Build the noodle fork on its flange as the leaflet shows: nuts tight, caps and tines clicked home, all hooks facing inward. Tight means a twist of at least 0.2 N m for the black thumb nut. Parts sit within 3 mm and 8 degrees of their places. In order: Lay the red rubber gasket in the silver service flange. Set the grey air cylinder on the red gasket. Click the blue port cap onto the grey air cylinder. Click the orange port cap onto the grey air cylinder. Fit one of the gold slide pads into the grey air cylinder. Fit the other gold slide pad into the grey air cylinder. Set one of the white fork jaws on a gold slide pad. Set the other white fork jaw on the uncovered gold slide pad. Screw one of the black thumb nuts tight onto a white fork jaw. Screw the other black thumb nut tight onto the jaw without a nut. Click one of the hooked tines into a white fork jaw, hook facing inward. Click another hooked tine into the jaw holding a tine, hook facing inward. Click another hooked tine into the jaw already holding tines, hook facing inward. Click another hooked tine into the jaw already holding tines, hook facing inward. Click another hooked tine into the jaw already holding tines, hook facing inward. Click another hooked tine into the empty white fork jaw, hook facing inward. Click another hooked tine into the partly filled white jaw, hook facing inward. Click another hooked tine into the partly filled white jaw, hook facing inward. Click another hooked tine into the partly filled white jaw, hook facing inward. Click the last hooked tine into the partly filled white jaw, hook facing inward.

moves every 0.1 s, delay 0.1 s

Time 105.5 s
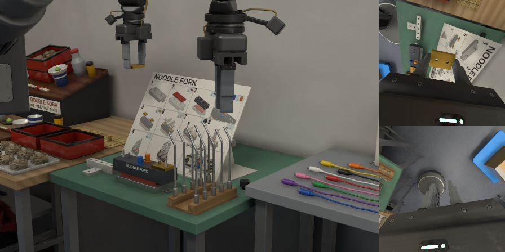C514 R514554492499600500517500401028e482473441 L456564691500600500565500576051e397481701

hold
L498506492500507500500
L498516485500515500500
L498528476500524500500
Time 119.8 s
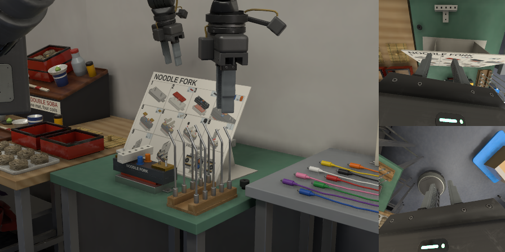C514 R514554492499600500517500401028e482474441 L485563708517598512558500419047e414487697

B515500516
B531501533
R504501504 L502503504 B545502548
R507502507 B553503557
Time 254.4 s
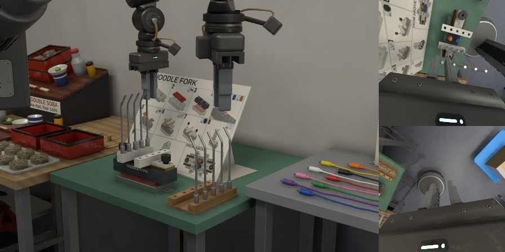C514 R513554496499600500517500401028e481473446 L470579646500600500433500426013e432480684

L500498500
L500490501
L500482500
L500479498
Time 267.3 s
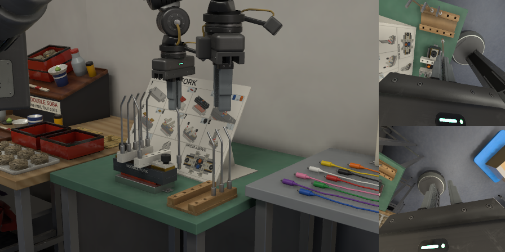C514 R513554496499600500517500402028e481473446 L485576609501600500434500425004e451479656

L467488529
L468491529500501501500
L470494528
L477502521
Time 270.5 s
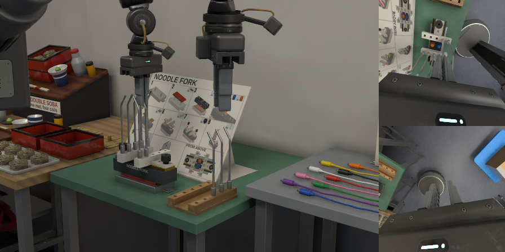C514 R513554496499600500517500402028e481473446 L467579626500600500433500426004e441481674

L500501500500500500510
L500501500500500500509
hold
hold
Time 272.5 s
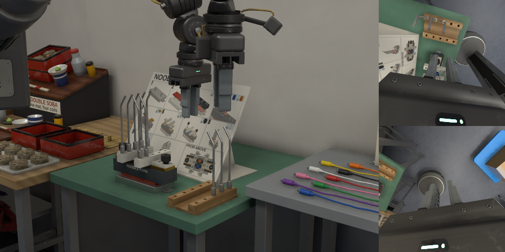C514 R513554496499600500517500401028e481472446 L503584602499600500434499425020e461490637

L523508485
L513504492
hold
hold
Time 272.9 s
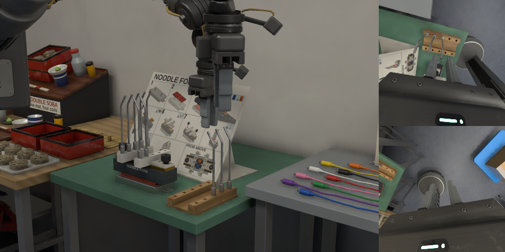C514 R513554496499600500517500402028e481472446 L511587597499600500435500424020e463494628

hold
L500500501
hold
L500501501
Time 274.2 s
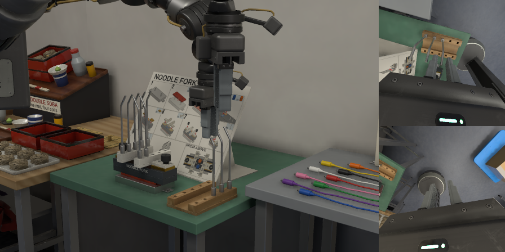C514 R513554496499600500517500401028e481473446 L511595597500600500435500424020e464499629

L500505500
L499502500
hold
hold
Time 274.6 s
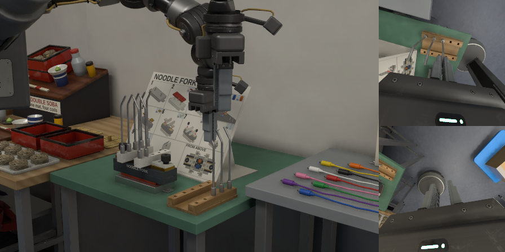C514 R513554496499600500517500401028e481473446 L511597597501600500435501424004e464500629

hold
L500491501
L500482501
L500474500
L499471500
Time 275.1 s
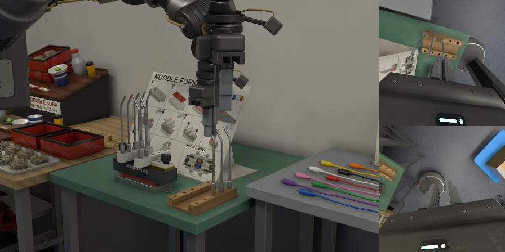C514 R513554496499600500517500402028e481473446 L511591597501600500435500424004e463496630

L495466503
L490462508
L480466517500501501500
L470473526
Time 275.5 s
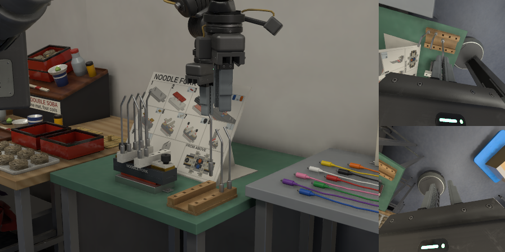C514 R513554496499600500517500402028e481473446 L507577600501600501435501424004e460485635

L464481531499501501500
L461486533e479481546
L461492532500501501500
L462494532
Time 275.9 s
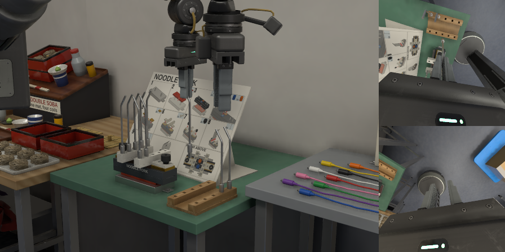C514 R513554496499600500517500402028e481473446 L492571613500600500434500425004e451478654

L464496529
L465498529
L465502529500501501500
L468505527
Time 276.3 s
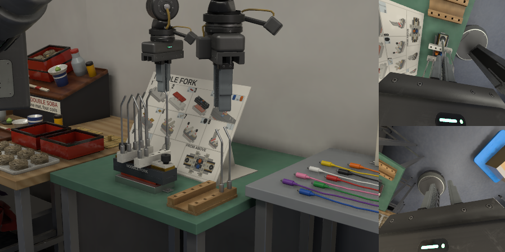C514 R513554496499600500517500401028e481473446 L478570625500600500433500425004e442476669

L476509519
L486511511
L494508504
hold
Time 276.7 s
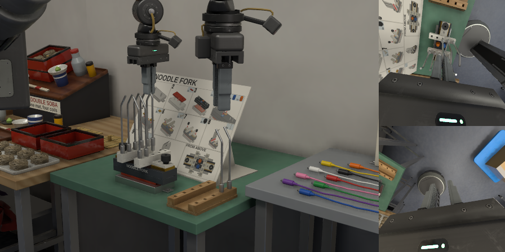C514 R513554496499600500517500401028e481473446 L471573630500600500433500426004e439478676

L500500500500501500500
hold
hold
hold
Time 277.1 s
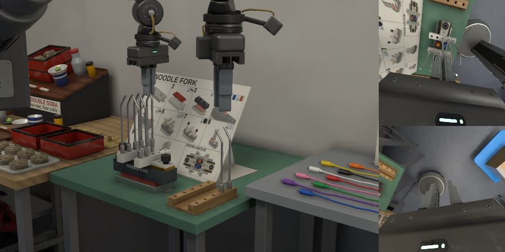C514 R513554496499600500517500401028e481473446 L471574631500600500432500426004e439478676

L500501499
L500503499
L500505499500500499500
L499505500
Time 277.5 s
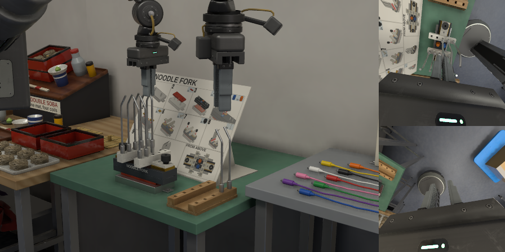C514 R513554496499600500517500402028e481473446 L471575630500600500432500426004e439479676

L499505500
L500505500e502500498
L500505500
L500505500
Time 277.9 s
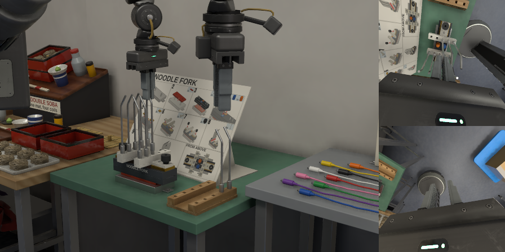C514 R513554496499600500517500402028e481472446 L471577630501600500432500426004e440479676

L500506500
L500505500
L500505500
L500505500
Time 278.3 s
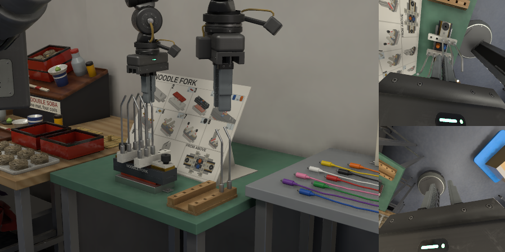C514 R513554496499600500517500402028e481473446 L471579630500600500433500426004e440481676

L500507500
L500509500
L500511500
L501500500
hold
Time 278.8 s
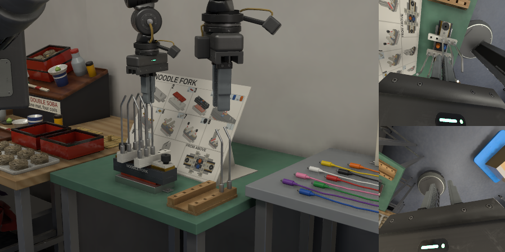C514 R513554496500600500517500402028e481473446 L470579630501600501433501426004e441481676

hold
L500500500
hold
hold
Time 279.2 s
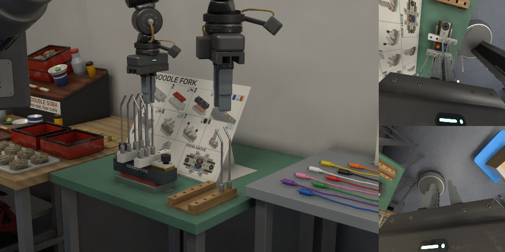C514 R513554496499600500517500402028e481473446 L471579630500600500433500426004e440481676

L500500500500500500510
L500500500500500500509
hold
hold
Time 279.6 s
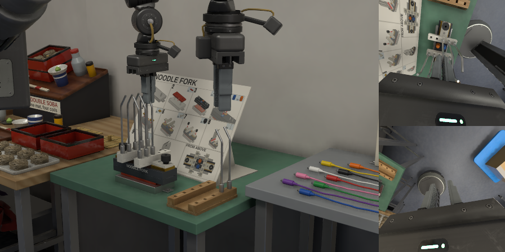C514 R513554496499600500517500401028e481473446 L471579630500600500433500426012e440481676

hold
hold
L499496500
L499487500
L500480500
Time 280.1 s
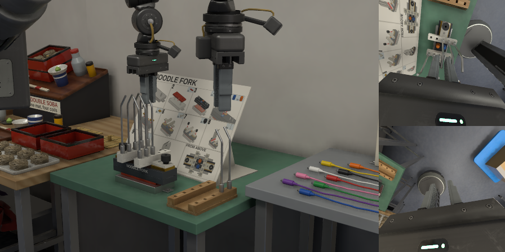C514 R513554496499600500517500401028e481473446 L471578630500600500432500426013e440480676

L502478499
L506485496500499500507
L513495492
L521505488
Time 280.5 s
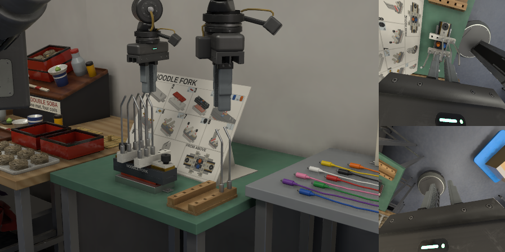C514 R513554496500600500517500401028e481473446 L472571629501600500433501426020e439476674

L530511483
L539515477
L547518472500499500500
L551520469e530517452
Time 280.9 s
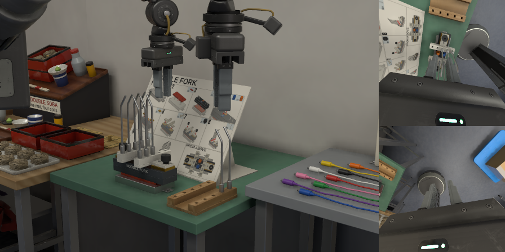C514 R513554496500600500517500402028e481473446 L485575622500600500433500426020e450482661

L553520468500499500500
L552519469500499499500
L546518473
L538514478500499499500
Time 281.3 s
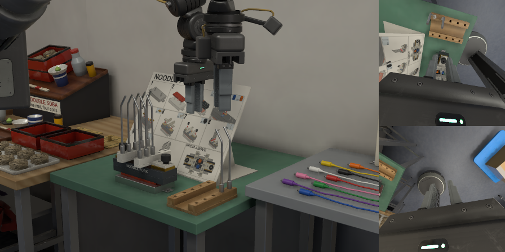C514 R513554496499600500517500401028e481472446 L506583609499600500435500424020e460491640

L528510484
L517506490
L508503495
hold
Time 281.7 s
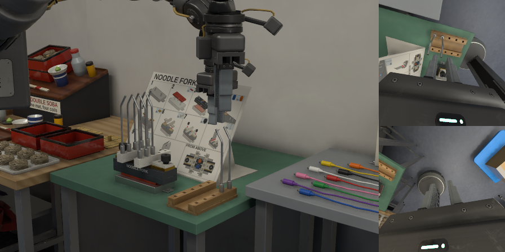C514 R513554496499600500517500402028e481472446 L516587603499600500435500424020e463496628

hold
hold
L500507501499500499500
L500514501
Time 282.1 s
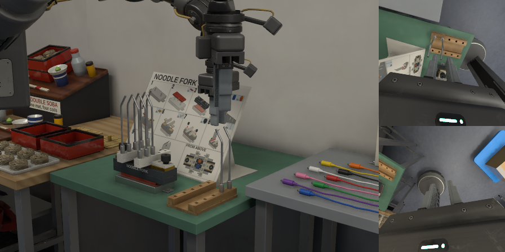C514 R513554496499600500517500402028e481472446 L517587603500600500435500424020e463496629

L499519502
L500518501
L500515500
L500511499500500500480
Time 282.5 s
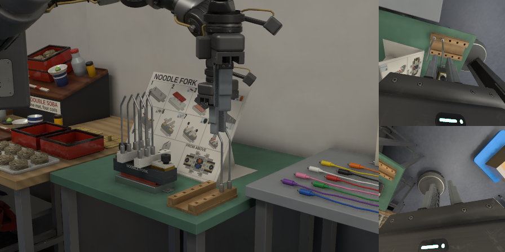C514 R513554496499600500517500401028e481473446 L517595604500600499435500424020e464501629

L499506500
hold
hold
hold
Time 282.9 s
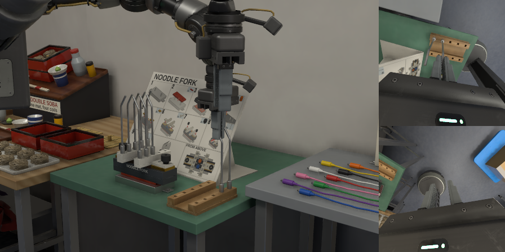C514 R513554496499600500517500401028e481472446 L517597603500600499435500424004e464502629

hold
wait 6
L500490500
L500481500
L499475500
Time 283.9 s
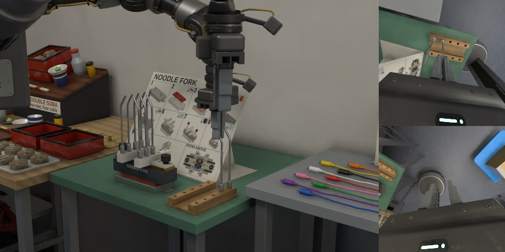C514 R513554496499600500517500402028e481472446 L517595604500600499435500424004e464500630

L498476500
L494480504
L488485509
L480487516
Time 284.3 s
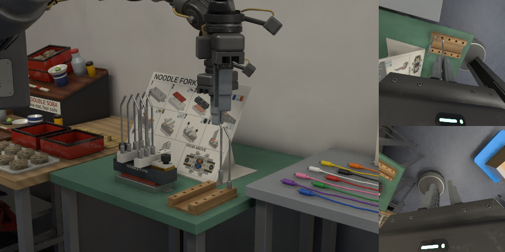C514 R513554496499600500517500401028e481473446 L515586604500600500435500424004e462493633

L473486522
L464483528500501500500
L458482531
L457481531
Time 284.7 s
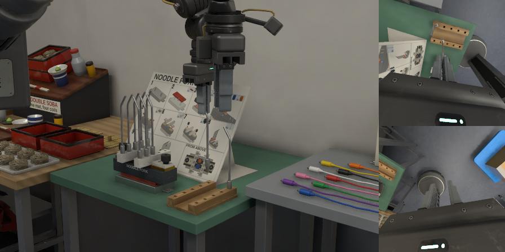C514 R513554496499600500517500402028e481473446 L503580614501600500434500424004e455485651

L460483529500501501500
L464486527
L465488526500501501500e475485533
L466491525
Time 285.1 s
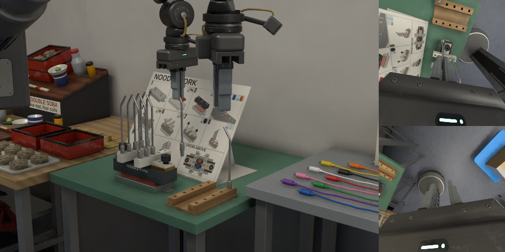C514 R513554496499600500517500401028e481473446 L487573625501600500434500425004e445479667

L467494524500501501500
L475501519
L484508512
L493508505
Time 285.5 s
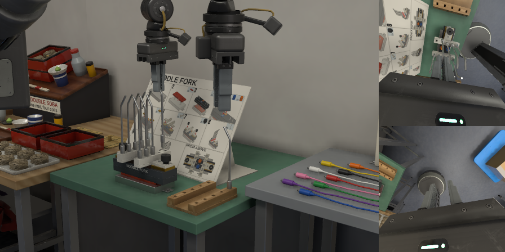C514 R513554496499600500517500401028e481473446 L476572634501600500433500426004e438478677

hold
L500500500
hold
hold
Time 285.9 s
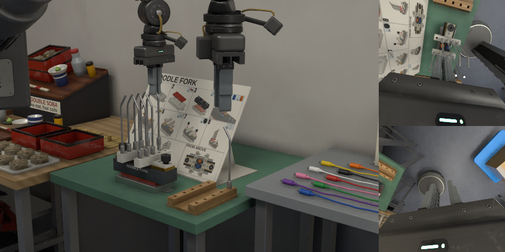C514 R513554496499600500517500401028e481472446 L475574634500600500433500426004e438479677

hold
hold
L501502500
L501504501
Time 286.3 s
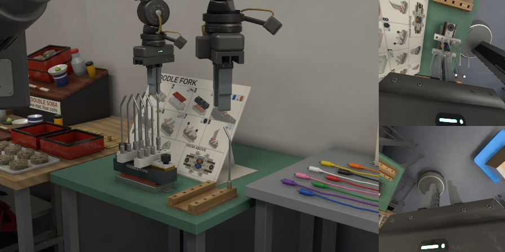C514 R513554496499600500517500402028e481472446 L475574635500600500433500426004e438479677

L500505501
L500505500
L500505500
L500505500
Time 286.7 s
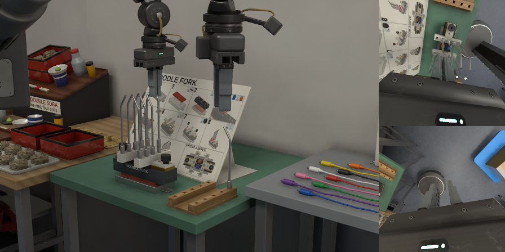C514 R513554496499600500517500402028e481472446 L475576635500600500433500426004e439480677

L500505500
L500505500
L500505500
L500505500
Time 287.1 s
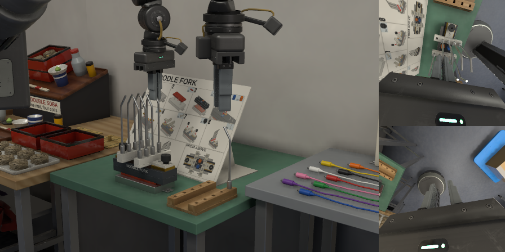C514 R513554496499600500517500402028e481472446 L475578635500600500433500426004e439482677

L499506500
L499506500
L500508500
L500510500500501500500
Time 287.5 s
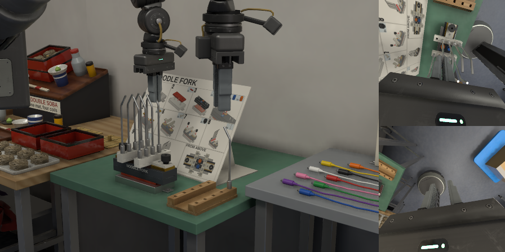C514 R513554496500600500517500402028e481472446 L475579635501600500433500426004e440483677

L501500501500500500500
hold
hold
hold
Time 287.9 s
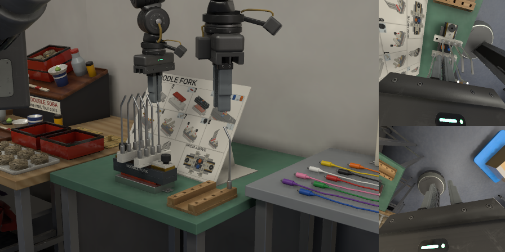C514 R513554496499600500517500401028e481473446 L475579635500600500433500426004e439483678

hold
L500500500500500500500
L500500500500500500510
L500500500500500500509
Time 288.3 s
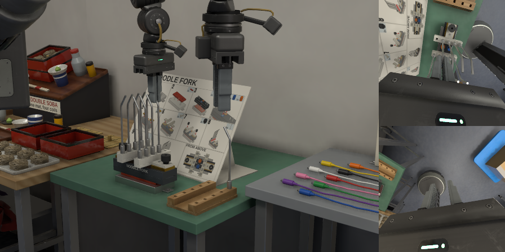C514 R513554496499600500517500401028e481472446 L475579635500600500433500426004e440483678

hold
hold
L500499500
L500491500
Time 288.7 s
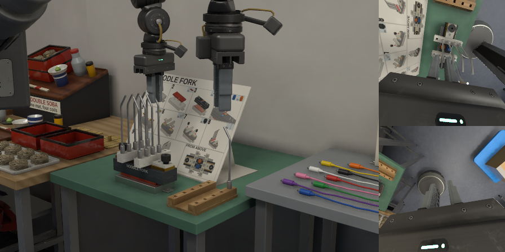C514 R513554496499600500517500401028e481472446 L475579635500600500433500426013e440483678

L500482500
L501478499
L502481498500500500507
L509490495
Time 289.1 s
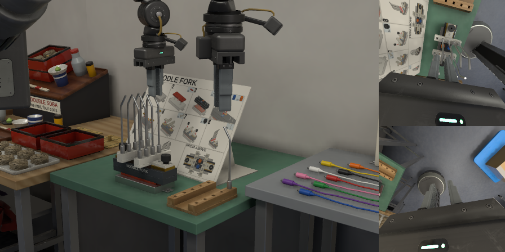C514 R513554496499600500517500402028e481472446 L475573635501600500433500426013e438478677

L516500492
L527509486
L536513481
L545516476500499500500
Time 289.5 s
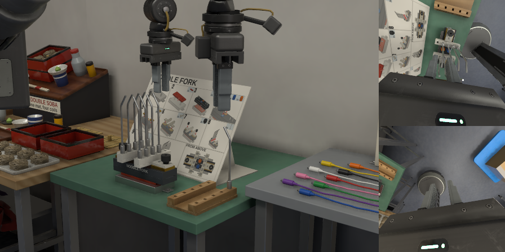C514 R513554496500600500517500401028e481472446 L483573630500600500433500426020e445480669

L551519472
L555521470500499500500
L555520470
L551518473500499499500
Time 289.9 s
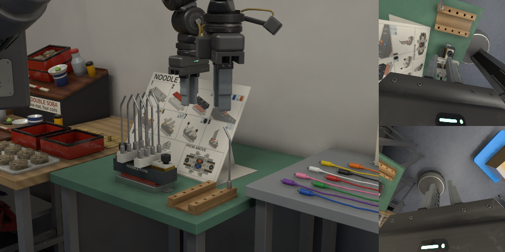C514 R513554496500600500517500401028e481472446 L504581620499600499434499425020e458489649

L544516477501499499500
L533512483
L523508488
L513504494
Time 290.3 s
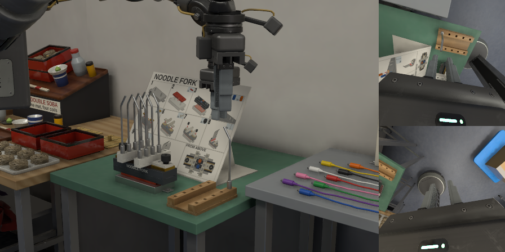C514 R513554496499600500517500402028e481472446 L520587611499600500435499424020e464498629

hold
hold
hold
L500507501499499500500
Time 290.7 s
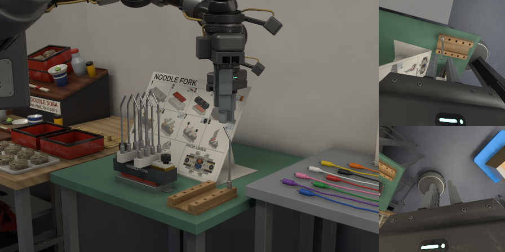C514 R513554496499600500517500402028e481472446 L522587610500600500434500424020e464499627

L500514500
L500519500
L500518501500500499500
L500515501
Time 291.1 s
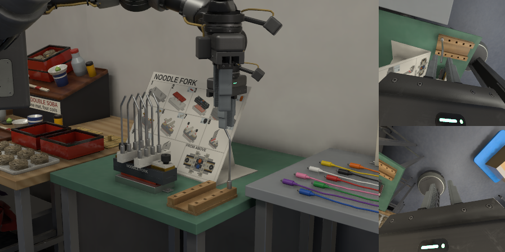C514 R513554496499600500517500401028e481472446 L522593610500600499435499424020e464504627

L499511500500500500480
L500506500
hold
L500500500
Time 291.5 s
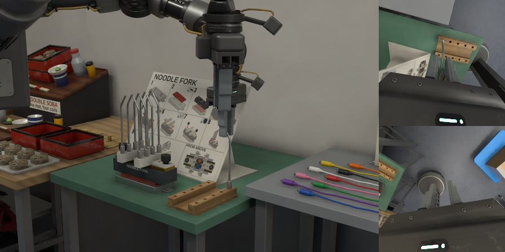C514 R513554496499600500517500401028e481472446 L522597610500600499435499424005e465506627

hold
hold
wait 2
L499491500
L499481500
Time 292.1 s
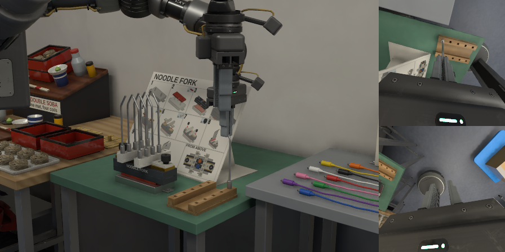C514 R513554496499600500517500401028e481473446 L522597610500600499435499424004e465505627

L500475501
L498476501
L494480504
L488485508
